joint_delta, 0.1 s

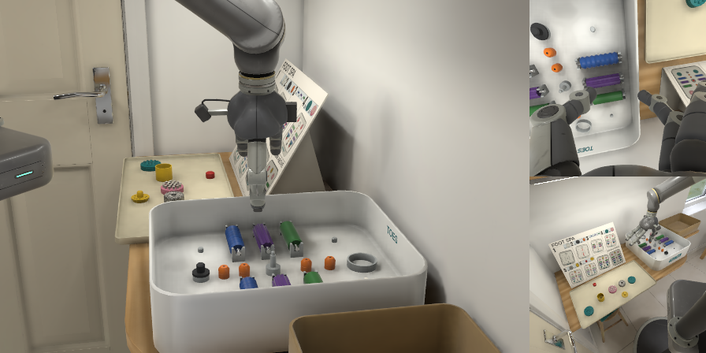R joints -4 33 37 100 -32 62 -96, 506 322 143, -6 10 -99, -57 82 12, 69, tips 0 -48 176, 30 123 159, 0 44 178, -30 124 157. Torso joints 759. Base. Camera 1129 -535 539, -55 77 -34, 81 58 0

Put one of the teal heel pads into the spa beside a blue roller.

R453436493580516465640501t500500500i500502498m500500500r500500500 B500500500
